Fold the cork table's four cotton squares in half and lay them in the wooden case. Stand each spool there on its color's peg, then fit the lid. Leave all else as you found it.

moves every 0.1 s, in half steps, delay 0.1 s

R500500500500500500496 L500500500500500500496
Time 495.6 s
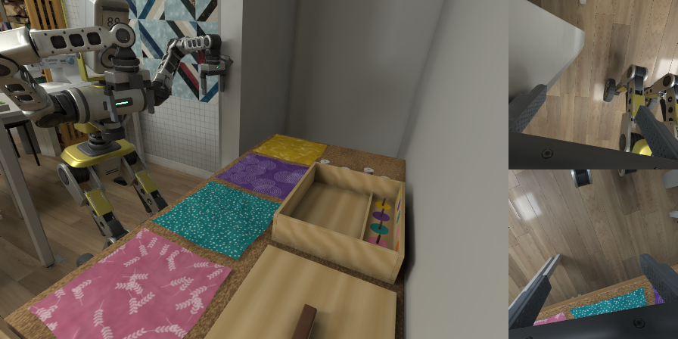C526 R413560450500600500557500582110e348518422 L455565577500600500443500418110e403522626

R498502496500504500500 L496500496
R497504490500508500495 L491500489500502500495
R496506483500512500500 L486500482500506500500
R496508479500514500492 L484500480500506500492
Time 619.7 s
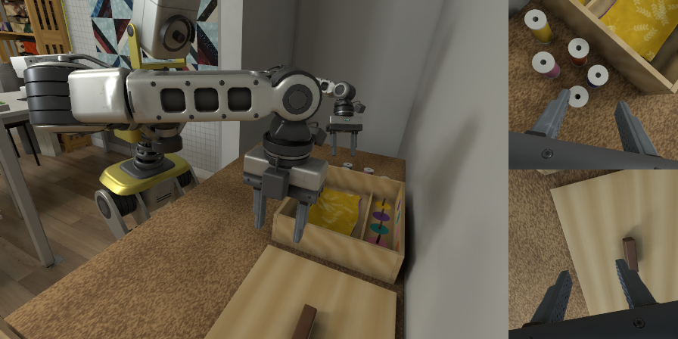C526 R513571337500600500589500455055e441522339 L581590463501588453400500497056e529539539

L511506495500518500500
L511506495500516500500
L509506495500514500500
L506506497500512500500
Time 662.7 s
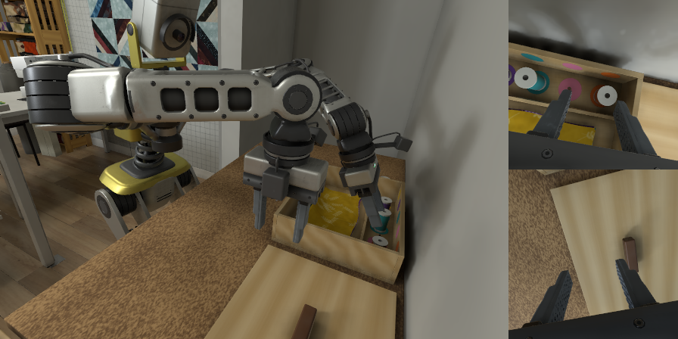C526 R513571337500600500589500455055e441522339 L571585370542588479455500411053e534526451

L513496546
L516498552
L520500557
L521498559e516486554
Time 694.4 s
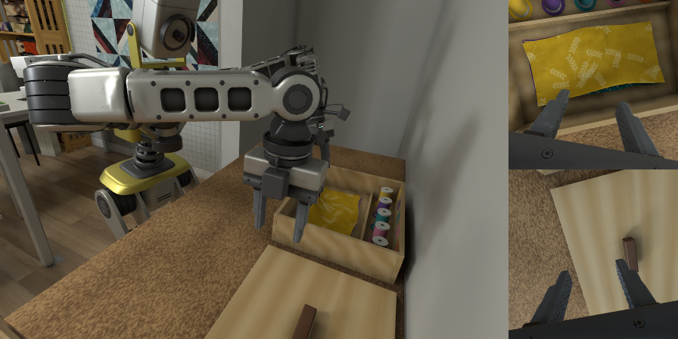C526 R513571337500600500589500455055e441522339 L548582415520595475426499433058e542519501

L514516469509470507500
L514524469509470509500
L514538467507472509500
L514550469507474509503
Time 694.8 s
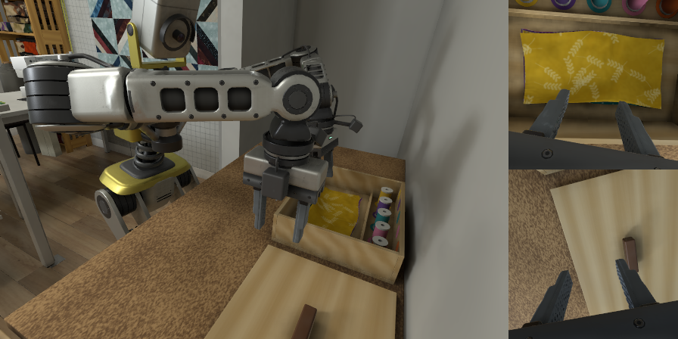C526 R513571337500600500589500455055e441522339 L551587408518597487443499418058e543519488

L510552479505480507500e501520456
L505548491504486504500e501516474
L500540498500492502500
L498536500
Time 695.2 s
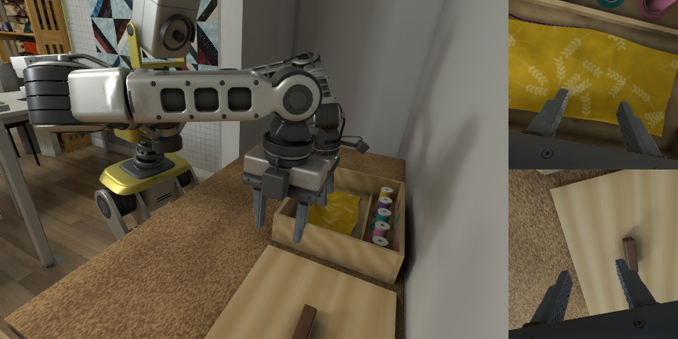C526 R513571337500600500589500455055e441522339 L553597404515599493455500411061e543523478

L498530502
L498524502
L498514502
hold
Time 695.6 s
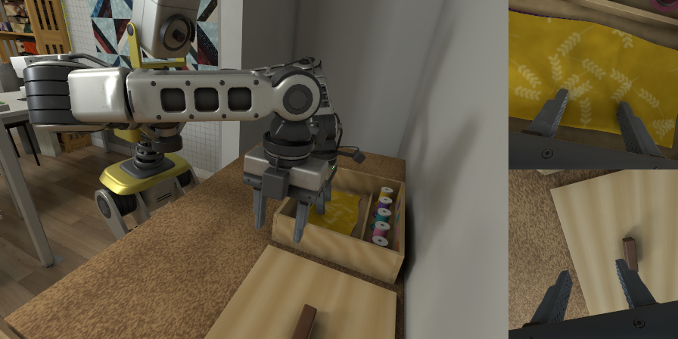C526 R513571337500600500589500455055e441522339 L553603405515599492455500411061e544526477

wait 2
L498500500
L496502502
L494504503502500500500
L491504505
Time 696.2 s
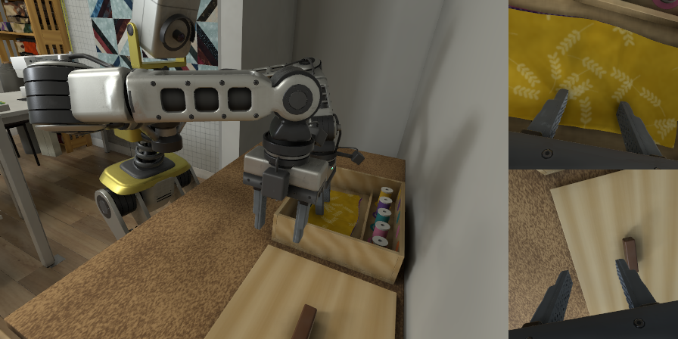C526 R513571337500600500589500455055e441522339 L552604405515599492455500411061e544526478

L489504505502500502500
L491502507
L489502507
L489502505502500502500
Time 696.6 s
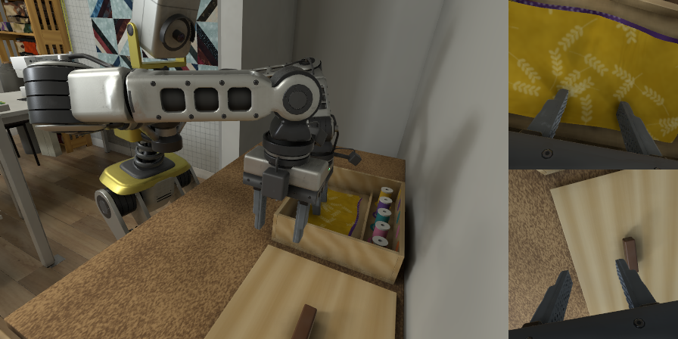C526 R513571337500600500589500455055e441522339 L550605406514599493455500411061e544527478

L489502505
L489502505502500502500
L489500507
L489500507500500502500
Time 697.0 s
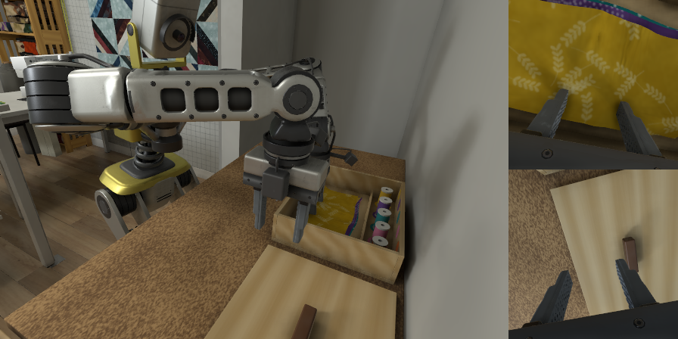C526 R513571337500600500589500455055e441522339 L548605407513599494455501411061e544527478

L489500505502500504500
L489502505
L489502505502500502500
L489500507502500502500
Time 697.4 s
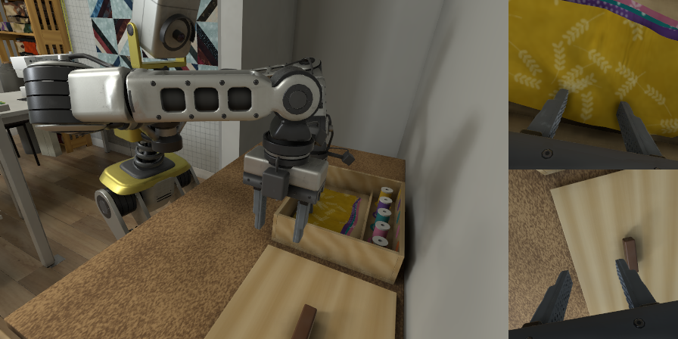C526 R513571337500600500589500455055e441522339 L545605408511599495455500411061e545527479

L489500505502500504500e498492500
L489500505
L491500505
L494500503502500502500
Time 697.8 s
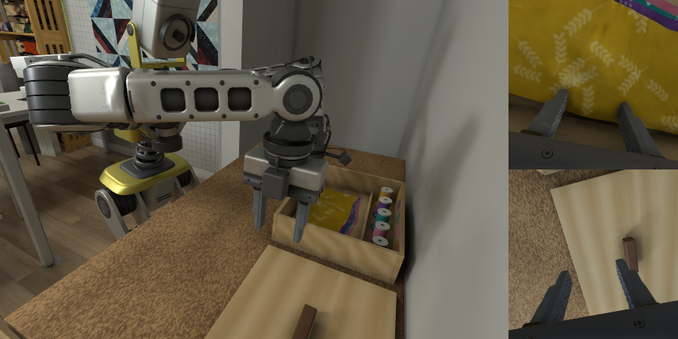C526 R513571337500600500589500455055e441522339 L543605410509600496455500411061e544526479

hold
hold
hold
L500490500
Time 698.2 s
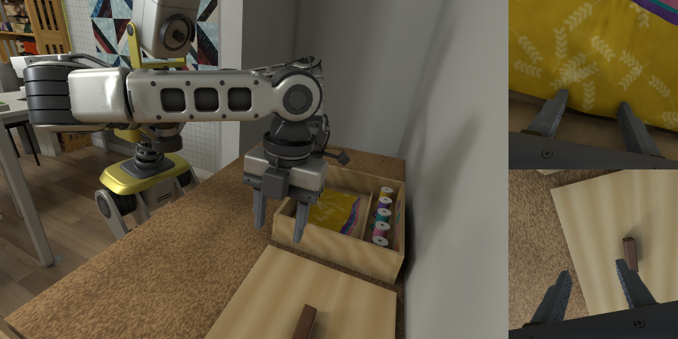C526 R513571337500600500589500455055e441522339 L542605410508600497455500411061e544526479

L500480500
L500472500498500500500
L502466500498502500500
L502458502498504498500
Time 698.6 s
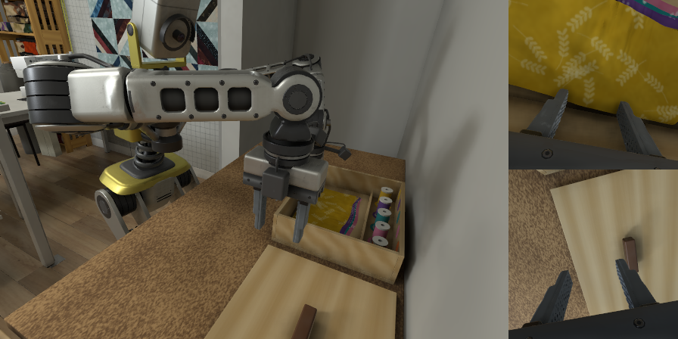C526 R513571337500600500589500455055e441522339 L542601410508600496455500411061e544524480

L502450502498506496500
L500442504497510494500
L499440506495512493500
L501452510495516493500e493474529
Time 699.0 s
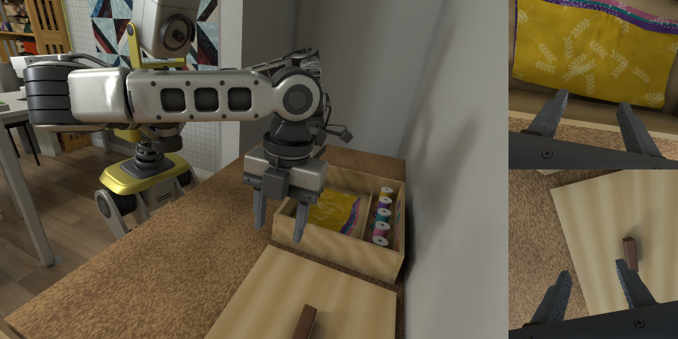C526 R513571337500600500589500455055e441522339 L542589411511599493450500414061e543520484

L501468512493522491500
L501480512491526491500
L500486514489528491500
L502490516489530491500
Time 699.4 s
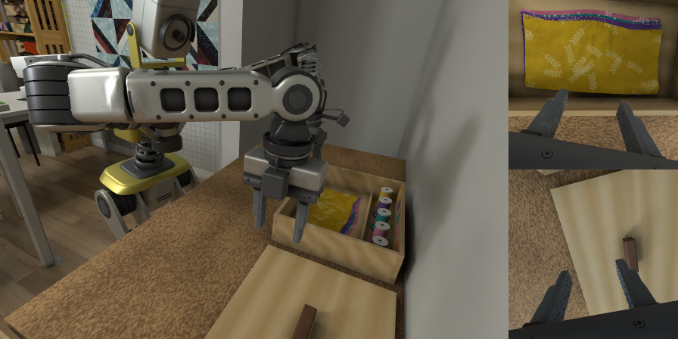C526 R513571337500600500589500455055e441522339 L543582413516598485436498423061e542516491

L504492519487530490500
L505492523487530490500
L505492525489530491500
L503494525489528493500
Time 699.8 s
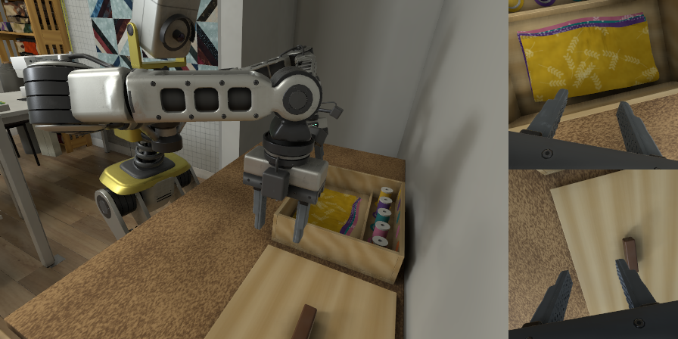C526 R513571337500600500589500455055e441522339 L543580418518594472420497440061e542519503

L503496525491526493500
L505498525491524493500
L505498525493522493500
L503498523493518495500
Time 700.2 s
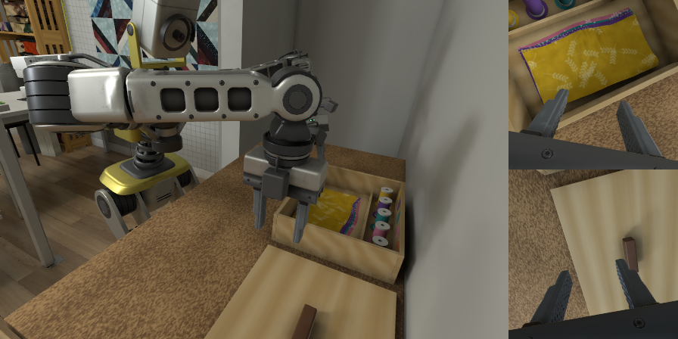C526 R513571337500600500589500455055e441522339 L544579423517591462410498457061e540524515

L502498518494516495500
L502500516494512495500
L503500512496510498500
L503500508
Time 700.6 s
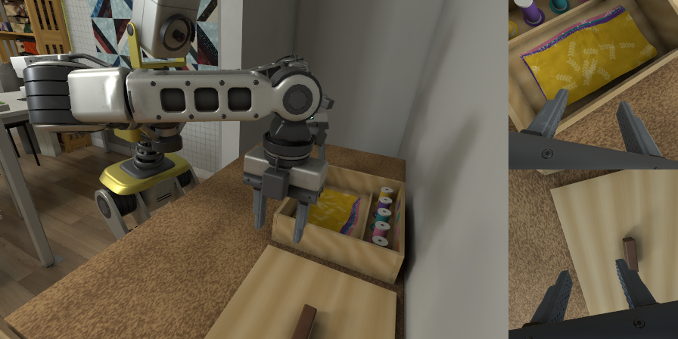C526 R513571337500600500589500455055e441522339 L545579427516588456406500467061e538528523

L502500502500502500500
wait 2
B500500501
B500500509
B500500525
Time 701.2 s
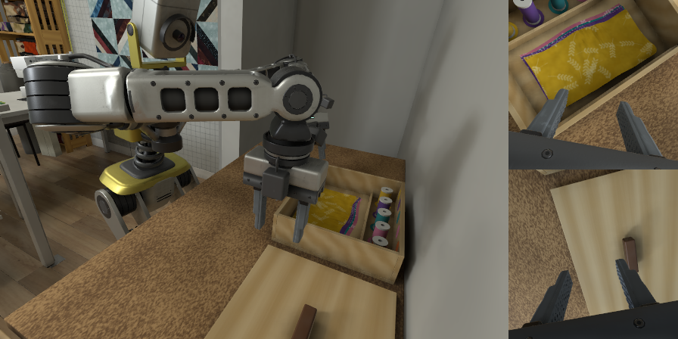C526 R514571337500600500589500455055e442522339 L545579428515588455405500469061e537529525

R502500502 L500500502 B500500542
L502500504 B500500556
R502500502 B500500563
B500500565
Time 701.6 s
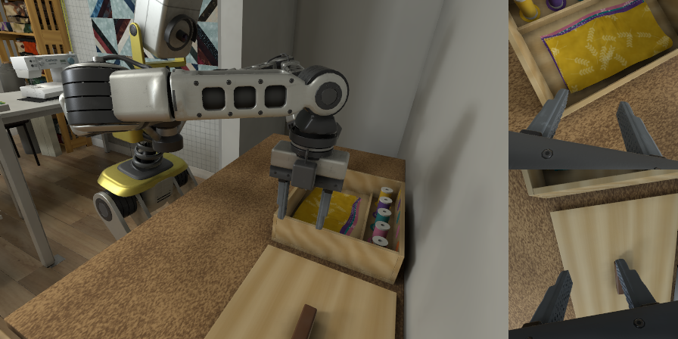C526 R526571347500600500594500466055e454522341 L547579441520588457409500458061e528529536

B500500562
B500500554
B500500540
B500500522
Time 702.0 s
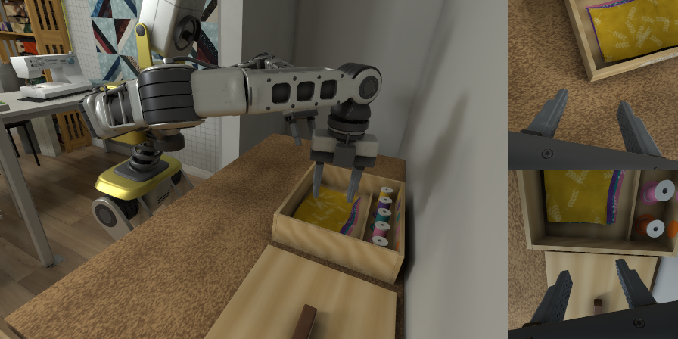C526 R544571367500600500599500484055e475522348 L548579463527588461418500442061e511529553

R498500498 L500500498
R498500496 L500500496
hold
hold
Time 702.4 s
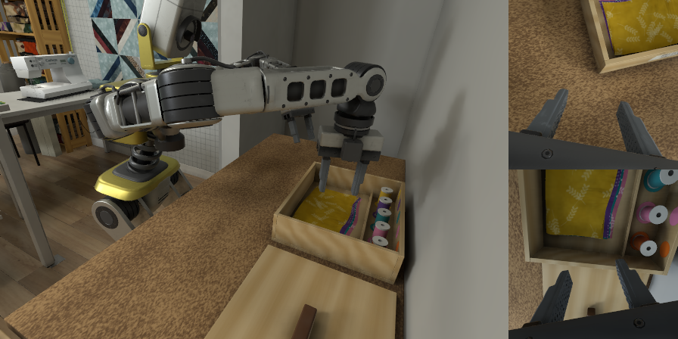C526 R547571371500600500599500487055e479522349 L547579468529588463421500439061e507529556

hold
R494500485500502500500
R486502466500504500500
R479502451500508500500
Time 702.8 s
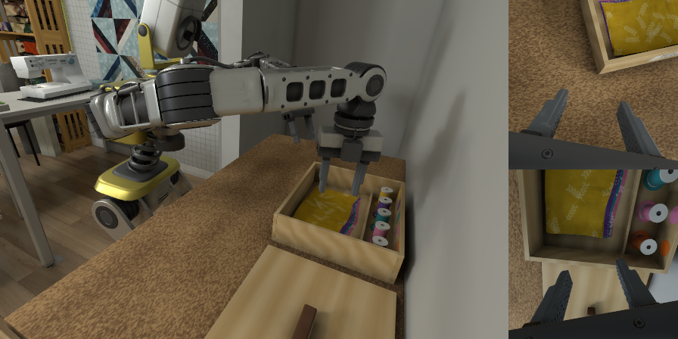C526 R547571370500600500599500487055e478522348 L547579467529588463421500439061e508529556

R476504443500510500500
R471508432500512500500
R468512424500512500497
R467516422500512500500
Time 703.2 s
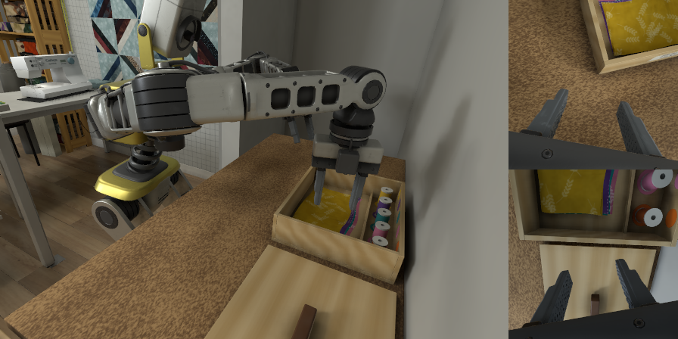C526 R542572358500600500598500480055e471523342 L547579467529588463421500439061e508529556

R466518424500514502500
R468522426500514502500
R470526428500514500500
R471528432498514500500
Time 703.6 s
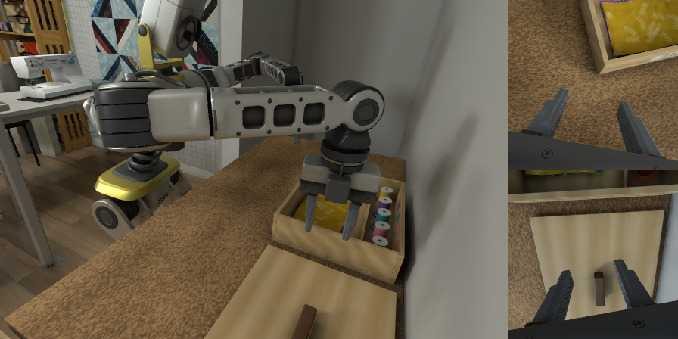C526 R534576341500600500595500470052e463526334 L547579467529588463421500439061e508529556

R473530437498514500500e472508483
R476536443500512500500
R478544447500510500500
R481550456500508500500
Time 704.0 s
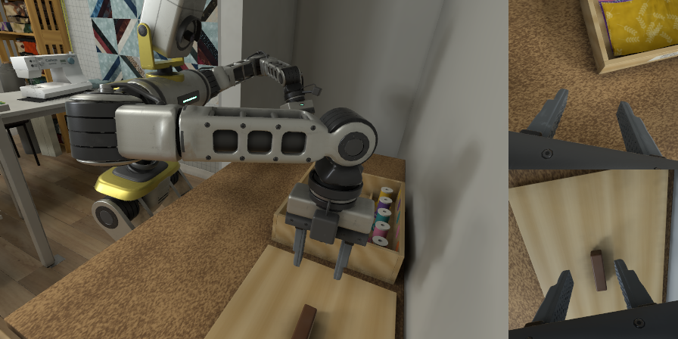C526 R529583328500600500592500461052e457529330 L547579467529588463421500439061e508529556

R486550464500506500497
R489542473500506500500
R492532481
R495518491
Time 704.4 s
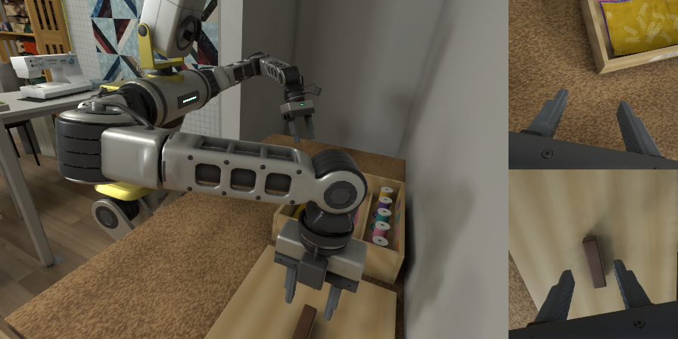C526 R525593319500600500590500456049e454534328 L547579467529588463421500439061e508529556

hold
hold
hold
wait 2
R500506500500502500497
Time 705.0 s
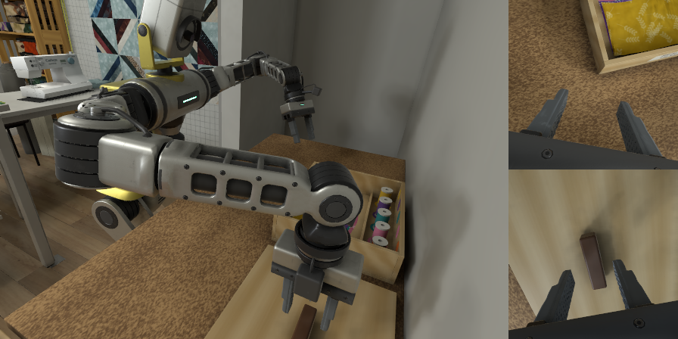C526 R525596318500600500590500456049e453535328 L547579467529588463421500439061e508529556

R500516498
R500524498500500500497
R502528498500500500492
R502532498
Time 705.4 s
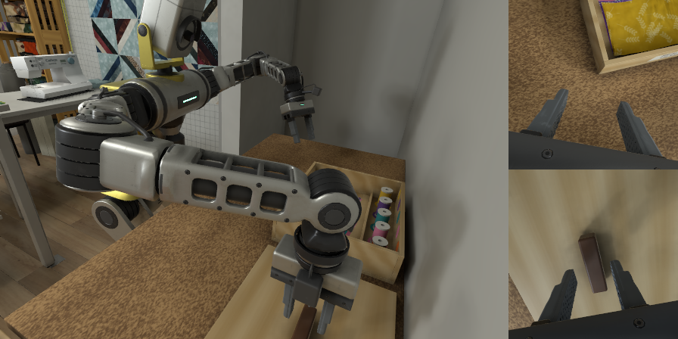C526 R525599318500600500589500455043e454536328 L547579467529588463421500439061e508529556

R500532498
R500526500
R500518500
R500510500
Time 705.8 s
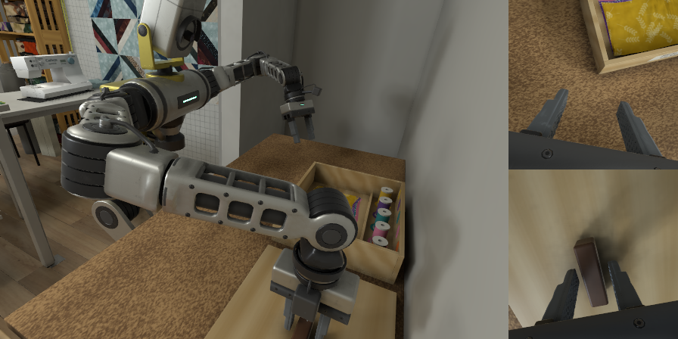C526 R525605318500600500589500455038e454538328 L547579467529588463421500439061e508529556

R500504500498500500497
hold
hold
hold
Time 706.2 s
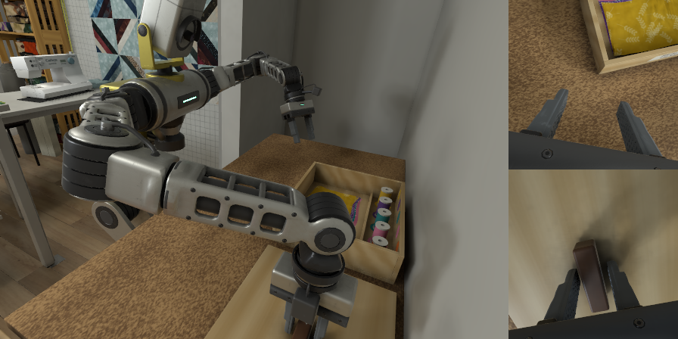C526 R525607318500600499589500455035e455539328 L547579467529588463421500439061e508529556

hold
R500500500500500500465
hold
hold
hold
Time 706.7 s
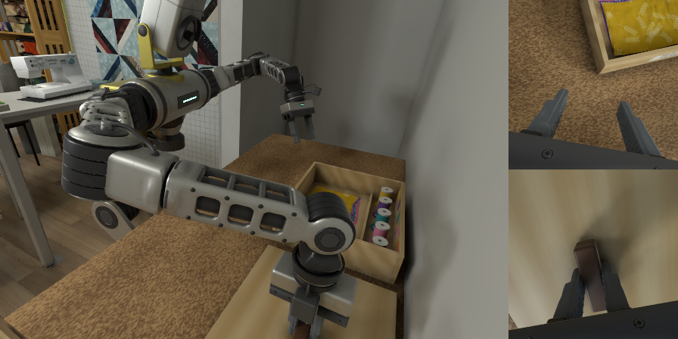C526 R525606318500600499589500455022e455539328 L547579467529588463421500439061e508529556

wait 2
R500488498
R500476500
R500460500
R500452502
R500444502502500500500
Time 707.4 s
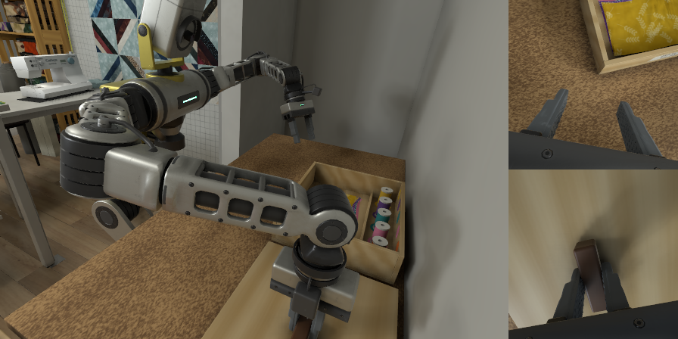C526 R525602318500600499589500455022e454537328 L547579467529588463421500439061e508529556

R500442502
R500442504
R499444506
R503448510e499472506
